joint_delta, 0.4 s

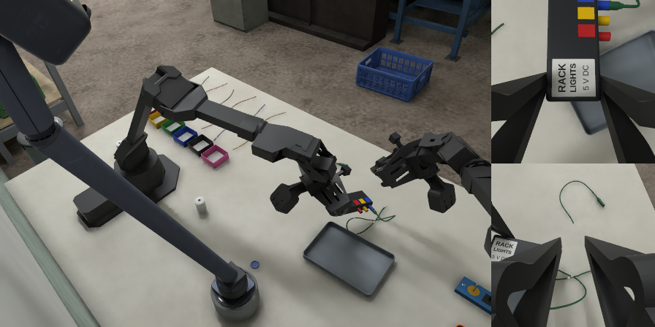R joints 40 11 99 42 44 113, 383 -79 159, 8 67 -73, 99 -13 0, 22. L joints 72 34 65 -15 68 -127, 278 -46 100, 29 -13 -95, -39 -92 1, 43. Camera -201 -368 789, 44 58 -69, 72 -68 -11

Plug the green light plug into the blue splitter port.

R499499499500502502500 L530490629498238242490
